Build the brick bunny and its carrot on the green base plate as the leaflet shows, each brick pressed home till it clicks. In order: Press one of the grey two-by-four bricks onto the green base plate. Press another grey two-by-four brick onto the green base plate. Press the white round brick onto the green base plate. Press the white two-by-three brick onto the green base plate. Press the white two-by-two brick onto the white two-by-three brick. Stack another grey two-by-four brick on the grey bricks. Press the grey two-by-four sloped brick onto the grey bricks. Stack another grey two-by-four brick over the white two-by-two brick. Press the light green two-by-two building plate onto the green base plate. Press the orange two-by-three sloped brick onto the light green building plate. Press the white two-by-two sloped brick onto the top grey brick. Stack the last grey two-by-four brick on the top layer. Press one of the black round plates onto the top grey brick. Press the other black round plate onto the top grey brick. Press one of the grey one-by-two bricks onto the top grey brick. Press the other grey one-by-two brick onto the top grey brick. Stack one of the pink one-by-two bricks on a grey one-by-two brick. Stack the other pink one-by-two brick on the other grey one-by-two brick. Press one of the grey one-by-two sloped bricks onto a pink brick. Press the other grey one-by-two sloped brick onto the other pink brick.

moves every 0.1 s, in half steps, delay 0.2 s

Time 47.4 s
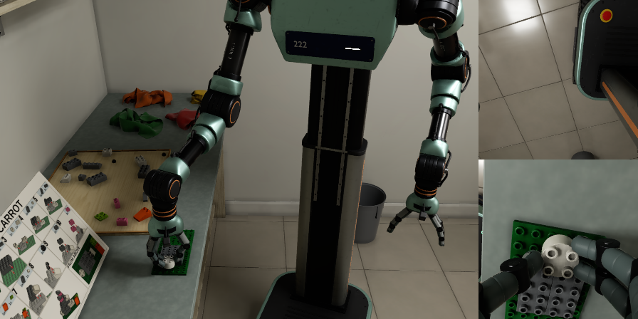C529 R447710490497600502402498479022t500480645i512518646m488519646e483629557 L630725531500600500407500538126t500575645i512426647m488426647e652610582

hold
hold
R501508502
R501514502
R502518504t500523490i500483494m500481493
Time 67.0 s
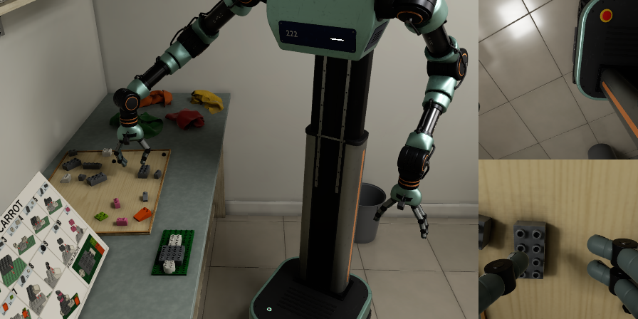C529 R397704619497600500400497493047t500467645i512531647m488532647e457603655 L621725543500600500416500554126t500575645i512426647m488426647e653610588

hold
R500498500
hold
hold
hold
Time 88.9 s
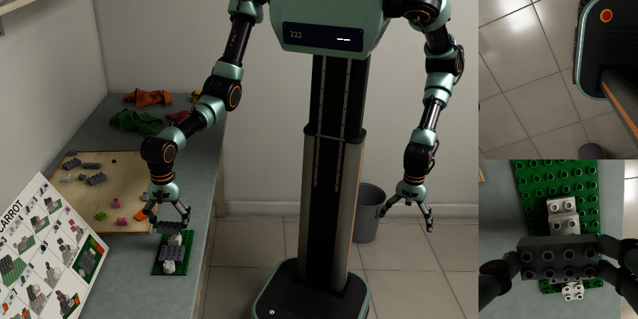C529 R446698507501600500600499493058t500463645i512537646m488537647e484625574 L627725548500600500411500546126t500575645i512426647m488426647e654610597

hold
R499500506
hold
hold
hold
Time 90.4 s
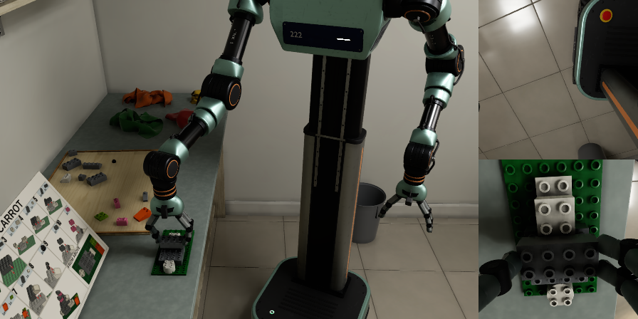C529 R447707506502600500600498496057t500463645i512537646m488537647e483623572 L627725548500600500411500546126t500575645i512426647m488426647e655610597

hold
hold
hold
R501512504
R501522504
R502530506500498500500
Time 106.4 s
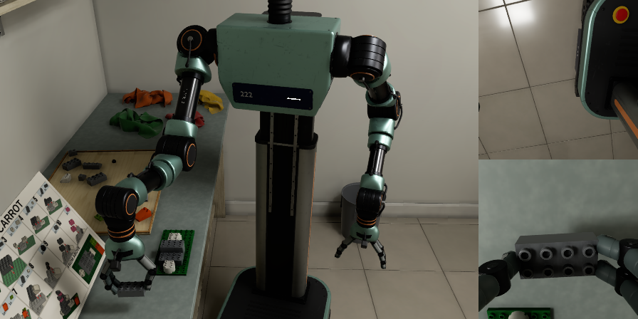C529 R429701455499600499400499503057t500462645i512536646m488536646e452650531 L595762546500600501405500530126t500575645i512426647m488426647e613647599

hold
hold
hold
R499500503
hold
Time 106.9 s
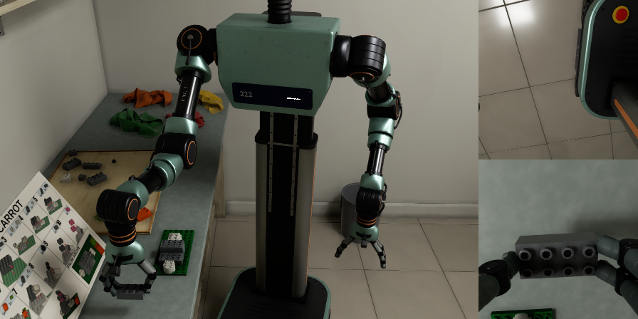C529 R429701454498600500400498504057t500462645i512536646m488536646e453650531 L595762547500600500405500530126t500575645i512426647m488426647e614647599

hold
R499498503
B495500500
B483501500
B469503500
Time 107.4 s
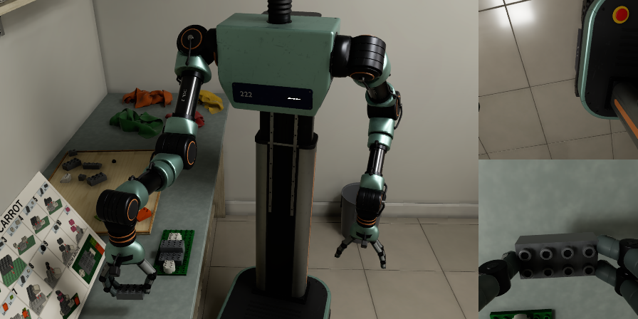C529 R429702455498600500400498504057t500462645i512536646m488536646e453650532 L595762547500600501405500530126t500575645i512426647m488426647e614647600

B456504500
B446504500
B442504500
B443505500
B447504500
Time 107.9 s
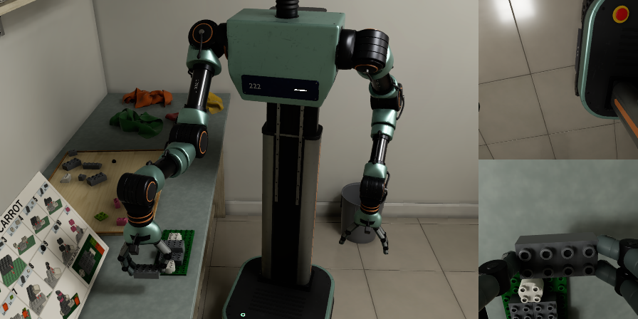C529 R439701479498600499400498504057t500462645i512536646m488536646e462651555 L605762571500600500405500530126t500575645i512426647m488426647e623647623

B456503500
B467503500
B482502500
hold
hold
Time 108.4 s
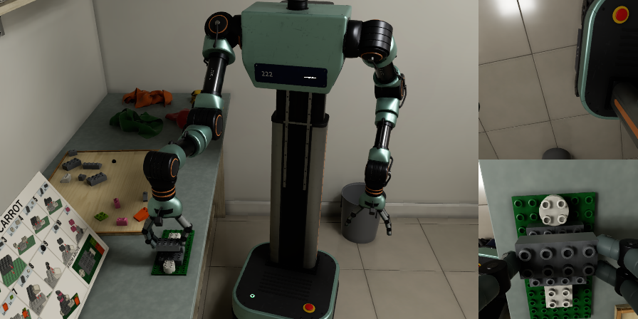C529 R447701499498600499400498504057t500462645i512536646m488536646e470650574 L613762591500600500405500530126t500575645i512426647m488426647e631647642

hold
hold
hold
hold
hold
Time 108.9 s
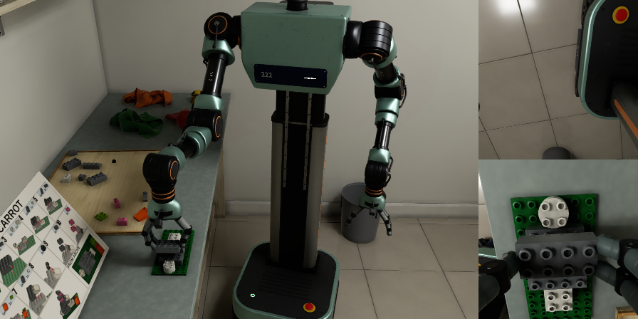C529 R446702497498600500400498504057t500462645i512536646m488536646e470650574 L612762589500600501405500530126t500575645i512426647m488426647e631647642

hold
hold
hold
R502510504
R502522504499502498500
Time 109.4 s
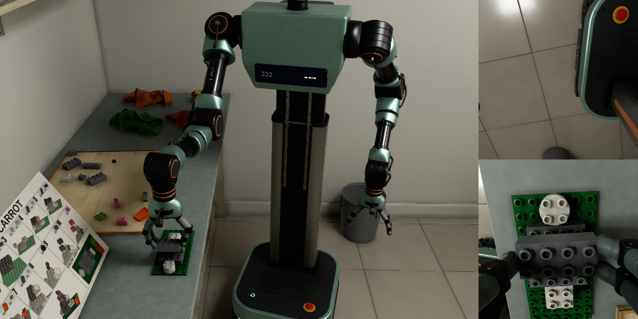C529 R446702498498600500400498504057t500462645i512536646m488536646e470650574 L612762590500600501405500530126t500575645i512426647m488426647e631647642

R502526504
R500524504
R500520504
R501514502
hold
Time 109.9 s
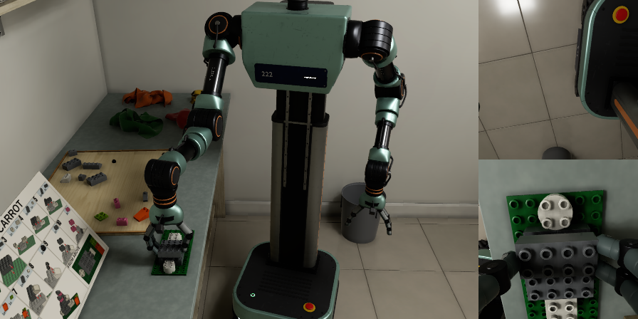C529 R447708498499600500400499505057t500462645i512536646m488536646e470651575 L612762590500600500405500530126t500575645i512426647m488426647e631647642

R501500502
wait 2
R502510504
R502522504
R500530504
R501536506
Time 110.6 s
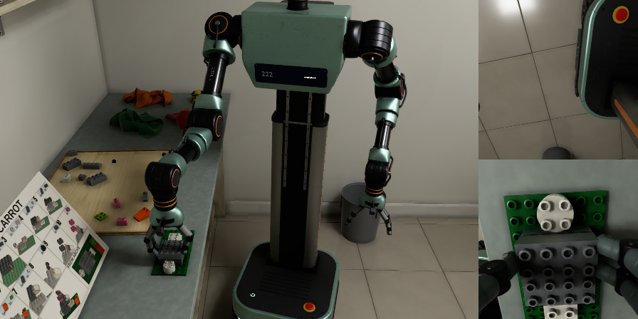C529 R447709498499600499400499505057t500462645i512537646m488537646e470651575 L613762590500600500405500530126t500575645i512426647m488426647e631647642

hold
hold
R500520504
R500512504
R499506503
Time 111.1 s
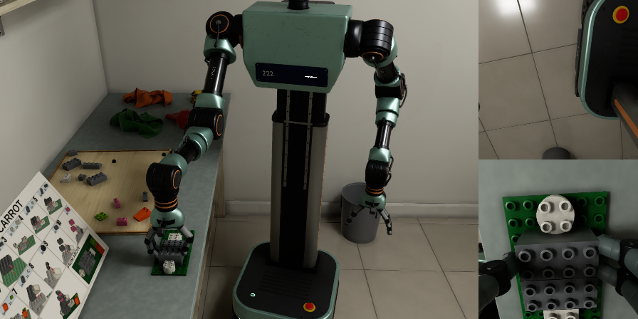C529 R447710498498600498400498505057t500462644i512537646m488537646e470651575 L613762590500600500405500530126t500575645i512426647m488426647e631647642

R501500502
hold
hold
R501498502
hold
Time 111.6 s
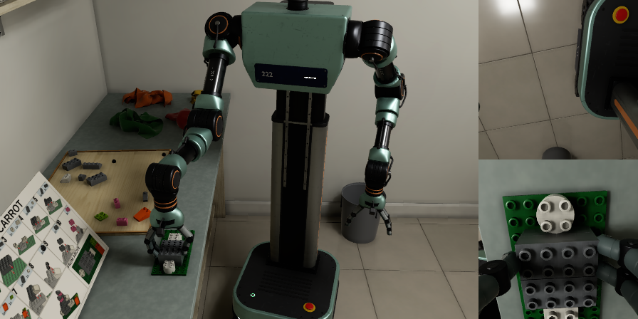C529 R447710498499600499400499505057t500462645i512537646m488537646e470651575 L612762590500600500405500530126t500575645i512426647m488426647e631647642

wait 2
Rt500524495i500481497m500481497
Rt500510498i500492499m500492499
Rt500499500i500501500m500501500
Rt500498500i500502500m500502500
Rt500497500i500503500m500503500
Rt500497500i500503500m500503500
Rt500491500i500509500m500509500
Rt500493500i500508500m500508500
hold
Ri500502500m500502500
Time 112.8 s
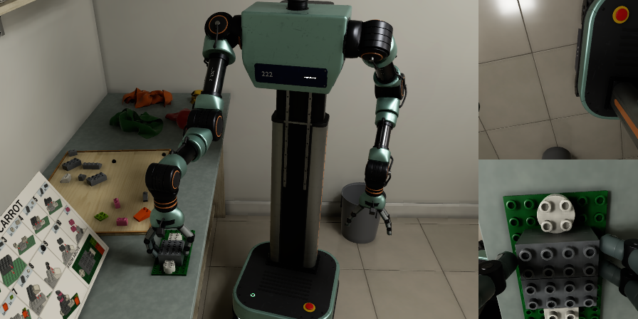C529 R447710498499600499400499505068t500457645i512542646m488542646e470651575 L612762590500600500405500530126t500575645i512426647m488426647e631647642

R499496503t500499500
R497476503500498500500t500500501
R496454506500496500500
R474456525498474501500
R444476551498444501500
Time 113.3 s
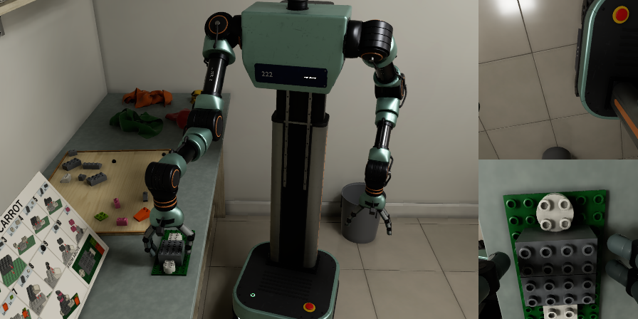C529 R446707498499600499400499504079t500451645i512547646m488547646e469651575 L612762590500600500405500530126t500575645i512426647m488426647e631647642

R425492568498428501500
R421498569497424499500
R424502566498424501500
R424502566498424501500
R425502568498424501500
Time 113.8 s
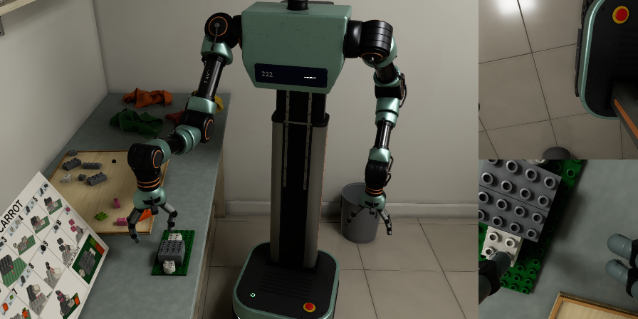C529 R430702513499600496414498450079t500452646i512547646m488547646e457658590 L612762590500600500405500530126t500575645i512426647m488426647e631647642

R425500568497424503500
R425500568497424503500
R425500568497426503500
R425500568497424503500
R425500568497422503500
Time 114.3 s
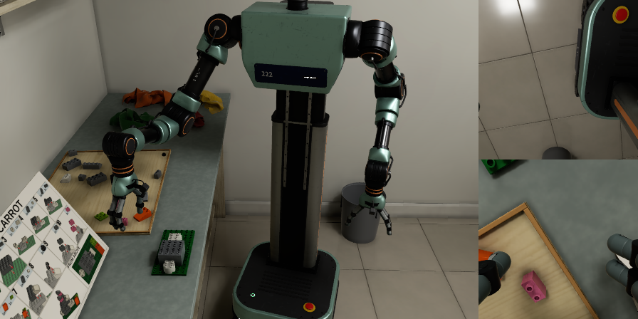C529 R410703531500600494469494405079t500452646i512547646m488547646e439657609 L612762590500600500405500530126t500575645i512426647m488426647e631647642

R427500567497424503500
R425502568495424504500
R427502567495426504500
R425500568496424506500
R427500567494424507500
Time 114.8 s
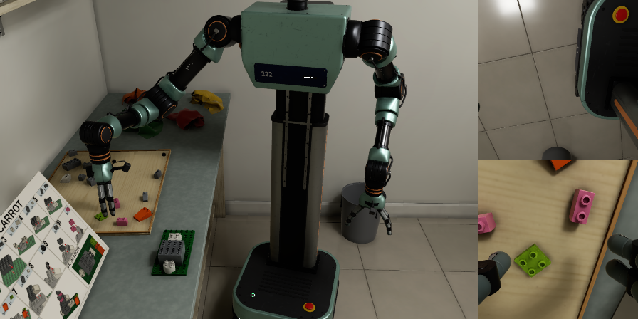C529 R391704548502600491533491406079t500452646i512547646m488547646e426649624 L612762590500600500405500530126t500575645i512426647m488426647e631647642

R427500567494424507500
R427500567495426509500
R425500568495424509500
R428500564495424509500
R431500563495428509500
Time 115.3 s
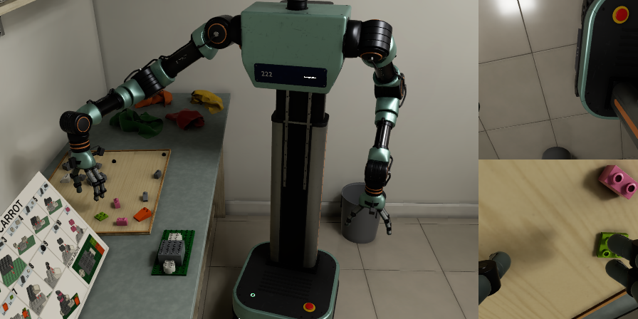C529 R371704567503599488587492452079t500452646i512547646m488547646e416636637 L612762590500600500405500530126t500575645i512426647m488426647e631647642

R444500551497442508500
R461498535498458505500
R482498519499478503500
hold
hold
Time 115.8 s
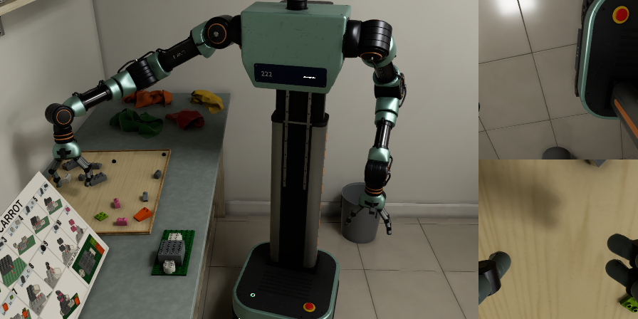C529 R354705583504599486599497510079t500452646i512547646m488547646e413630638 L612762590500600500405500530126t500575645i512426647m488426647e631647642

R502498499501500502500
R502498499
hold
B495500492
B484499475
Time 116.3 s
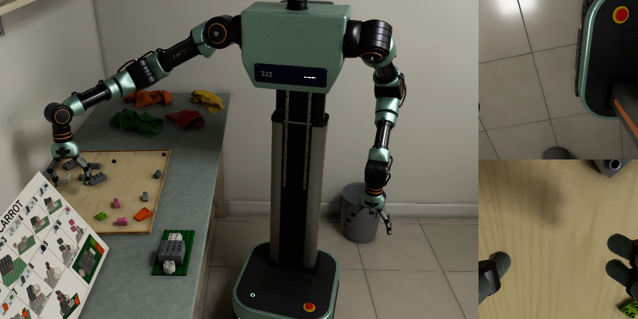C529 R353705583503599487599498511079t500452646i512547646m488547646e413630638 L612762590500600500405500530126t500575645i512426647m488426647e631647642

B473499458
B468499450
B469499453
B477499465
B489500482
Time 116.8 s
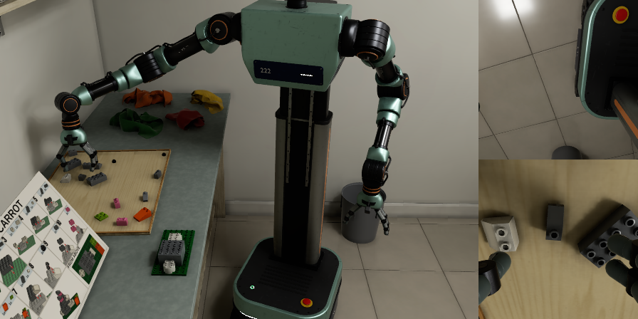C529 R352705620502599486600498498079t500452646i512547646m488547646e420630670 L610762593500600500409500542126t500575645i512426647m488426647e636647643

hold
hold
hold
hold
hold
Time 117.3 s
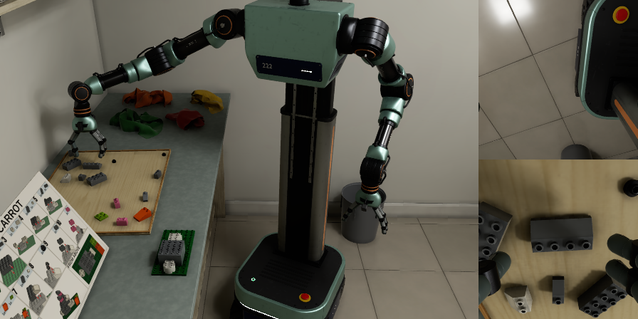C529 R354705632501599486600498493079t500452646i512547646m488547646e422630676 L610762593500600501411500546126t500575645i512426647m488426647e637647642

hold
hold
hold
hold
R507518500
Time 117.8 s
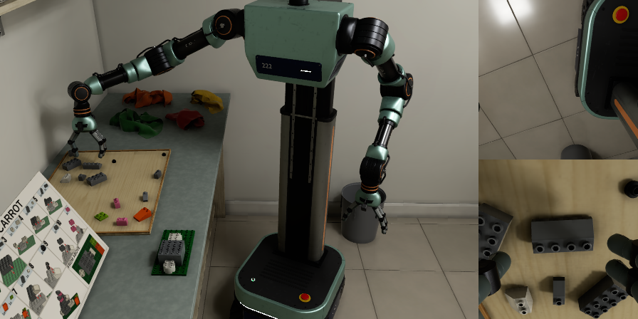C529 R354705632501599486600498493079t500452646i512547646m488547646e422630676 L610762594500600500411500546126t500575645i512426647m488426647e637647642

R513538498
R511544498
R503538498
R502522499
hold
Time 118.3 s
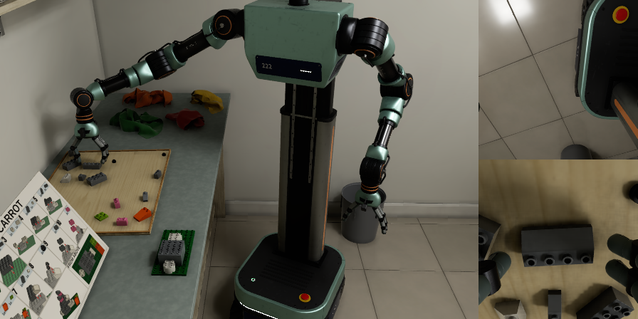C529 R355713632501599486600498493079t500452646i512547646m488547646e424635673 L610762594500600500411500546126t500575645i512426647m488426647e637647642

hold
hold
hold
hold
R503496498
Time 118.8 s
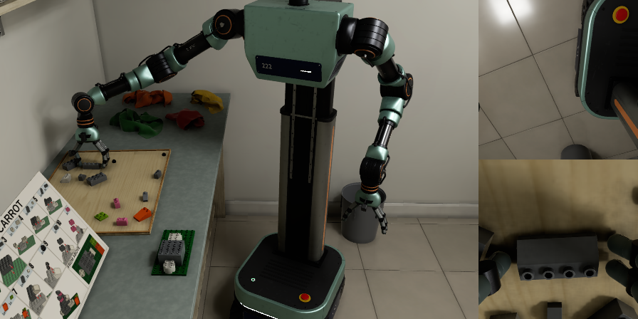C529 R355715632501599486600498493079t500452646i512547646m488547646e424636672 L610762594500600500411500546126t500575645i512426647m488426647e637647642

hold
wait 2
Rt500504500i500494500m500494500
hold
Rt500504500
Rt500503500i500495500m500495500
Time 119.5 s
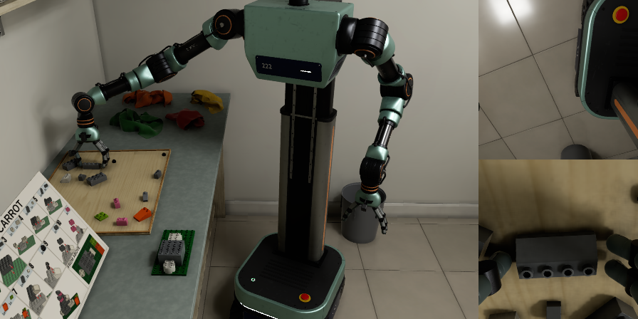C529 R355715632501599486600498493075t500453646i512545646m488545646e424635672 L610762594500600500411500546126t500575645i512426647m488426647e637647642

Rt500504500i500495500m500495500
Rt500504500i500495500m500495500
Rt500505500i500495500m500495500
Rt500505500i500495500m500495500
Rt500501500i500499500m500499500
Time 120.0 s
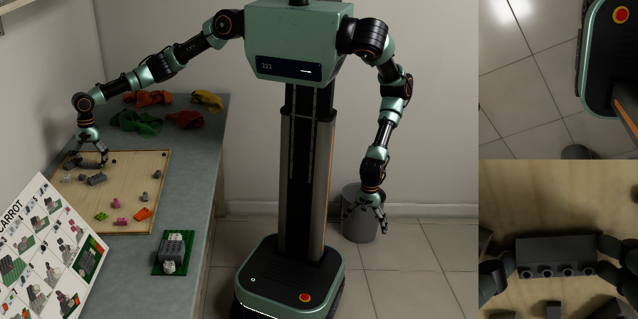C529 R355715632501599486600498493061t500459646i512537646m488537646e424635672 L610762594500600500411500546126t500575645i512426647m488426647e637647642

Rt500511498i500492499m500492499
Rt500522495i500484497m500485497
Rt500529492i500478495m500479495
R503484498500502500500m500479496
R505458497500504500500t500529492i500477495m500477495
R517450482502520499500t500528493
R537466454504548495500
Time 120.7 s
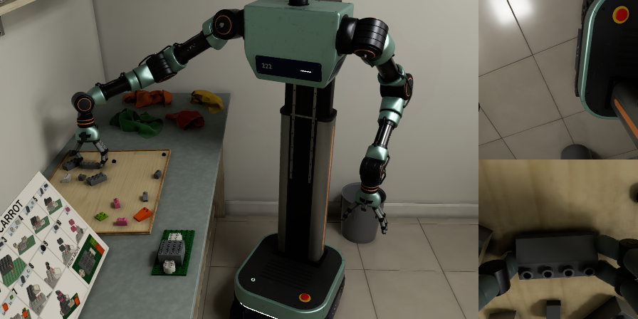C529 R355712631501599486600498492058t500462645i512536646m488536646e423633675 L610762594500600500411500546126t500575645i512426647m488426647e637647642

R550482435506564491500
R554490426506572491500
R553492424507574493500
R554492426507574493500
R555490427506574494500
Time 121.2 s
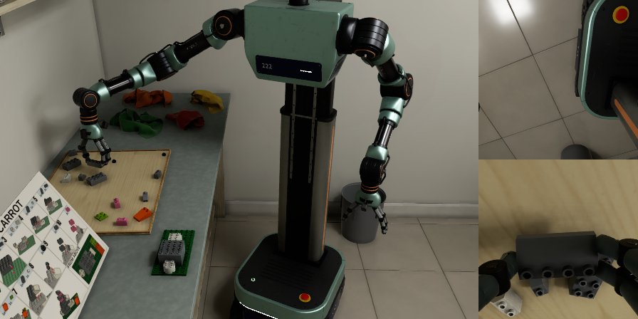C529 R366706617500600491583495444057t500462645i512536646m488536646e426638672 L610762594500600500411500546126t500575645i512426647m488426647e637647642

R553490428507572496500
R555492427508574497500
R555492425506576498500
R553492428506574498500
R553492428506574498500
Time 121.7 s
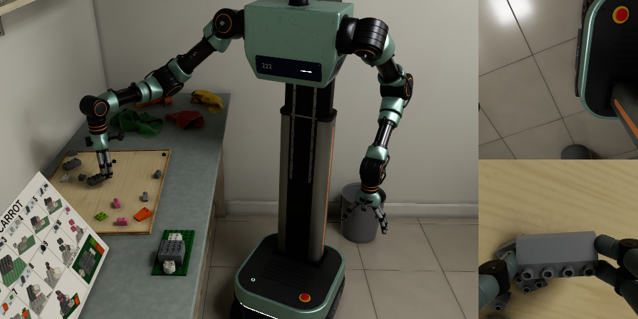C529 R380704596500600497526497404057t500462645i512536646m488536646e432649657 L610762594500600500411500546126t500575645i512426647m488426647e637647642

R553492428507572500500
R553492428506572501500
R553492428507574503500
R555490427507576503500
R557490426506574506500
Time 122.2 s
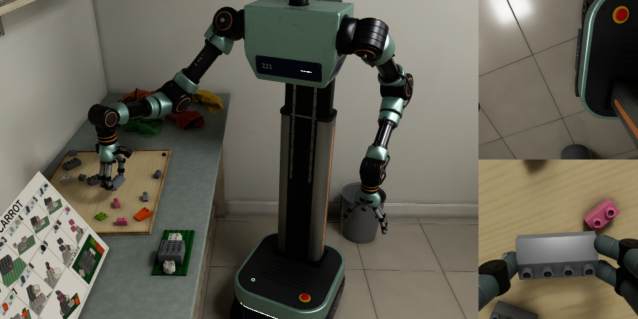C529 R394702576500600503458502409057t500462645i512536646m488536646e442654635 L610762594500600500411500546126t500575645i512426647m488426647e637647642

R555492427506574506500
R555492427506574506500
R553490428506574508500
R551492432506570508500
R549492433506568508500
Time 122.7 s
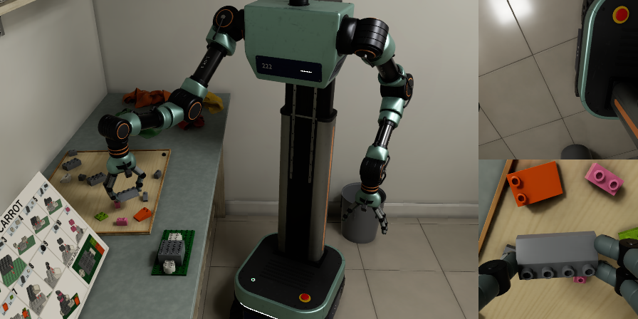C529 R408701555500600509409504459057t500462645i512536646m488536646e453651614 L610762594500600500411500546126t500575645i512426647m488426647e637647642

R543492442503560508500
R533494459502544506500
R517496479502524503500
R507496493499510503500
R501498502498502501500
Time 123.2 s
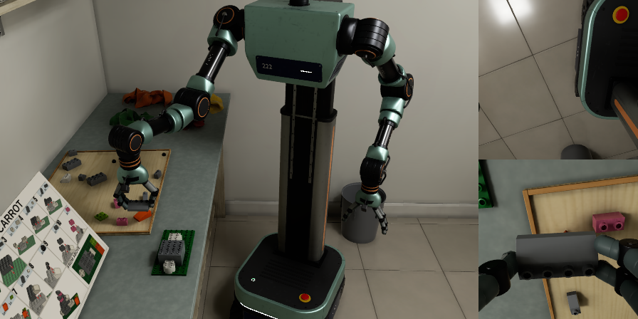C529 R419699540500599514400499509057t500462645i512536646m488536646e458644602 L610762594500600500411500546126t500575645i512426647m488426647e637647642

R499498503
hold
hold
hold
hold
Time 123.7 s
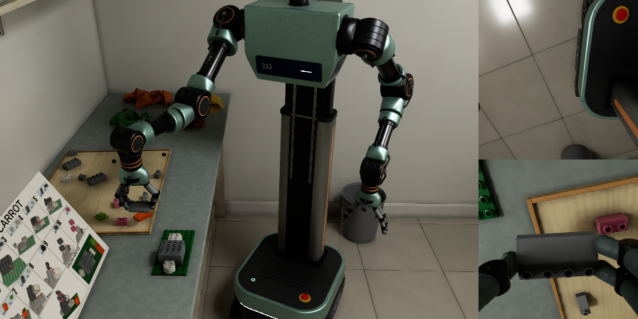C529 R419699539500599514401498513057t500462645i512536646m488536646e458643600 L610762594500600500411500546126t500575645i512426647m488426647e637647642

R498500504
hold
hold
hold
B502503501
B509513505
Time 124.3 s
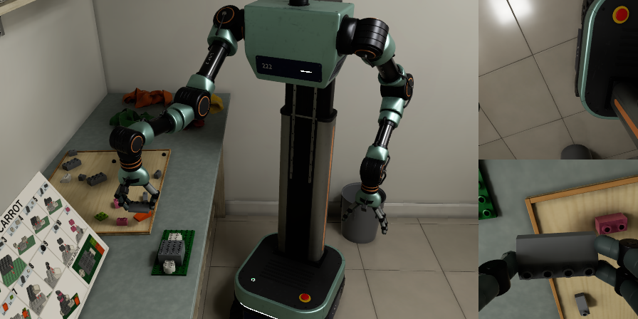C529 R419699539500599514401498513057t500462645i512536646m488536646e458643601 L610762594500600500411500546126t500575645i512426647m488426647e637647642

R503498501 B518525511
B525536515
B528542517
B529544518
B527539517
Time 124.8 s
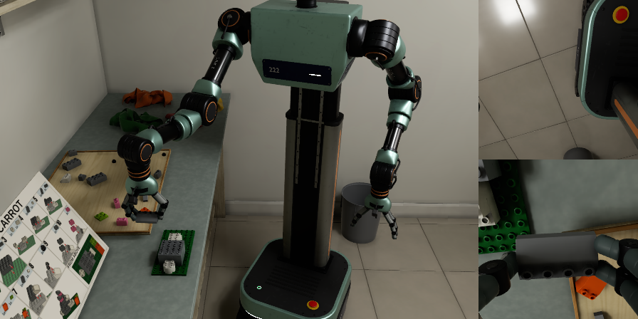C529 R432699518499599513400498509057t500462645i512536646m488536646e469643581 L620762581500600500409500543126t500575645i512426647m488426647e646647630

B522531514
B513519509
hold
hold
hold
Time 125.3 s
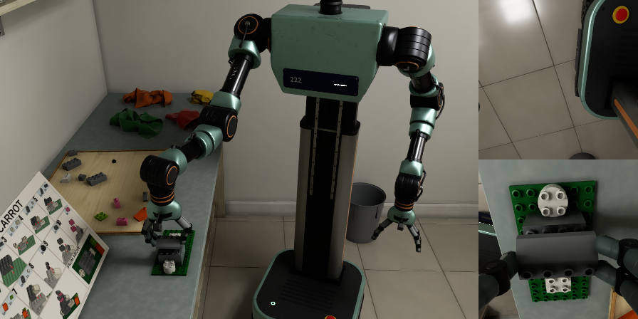C529 R447699497498599514400497505057t500462645i512536646m488536646e480644563 L632763568500600501408499539126t500575645i512426647m488426647e654647619

hold
hold
hold
hold
hold
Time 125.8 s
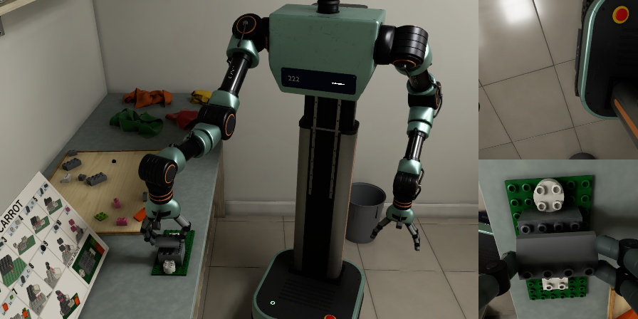C529 R446700498498599514400498505057t500462645i512536646m488536646e479643563 L631762569500600501408500539126t500575645i512426647m488426647e654647620

hold
hold
R504508500
R506518499500498500500
R505518502
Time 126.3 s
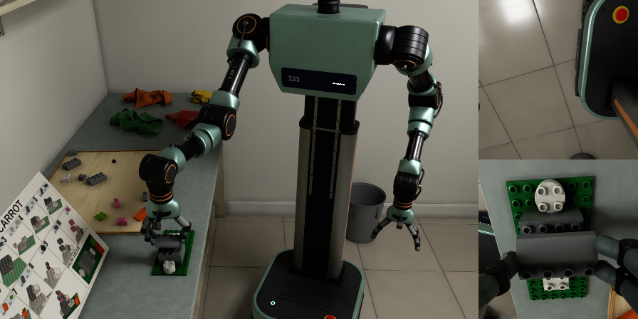C529 R446700498498599514400498505057t500462645i512536646m488536646e479643563 L631762569500600500408500539126t500575645i512426647m488426647e654647620

R504514503
R501512502
R501510502
R501506502
hold
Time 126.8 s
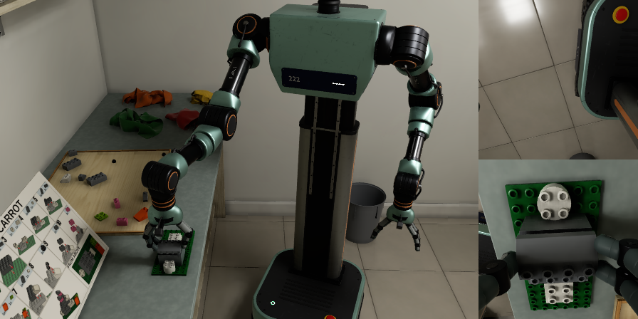C529 R447704498498599514400498504057t500462645i512536646m488536646e480643563 L631762569500600500408500539126t500575645i512426647m488426647e654647620

hold
R501510502
R502520504
R500528504500502500500
R500536504
R500532504
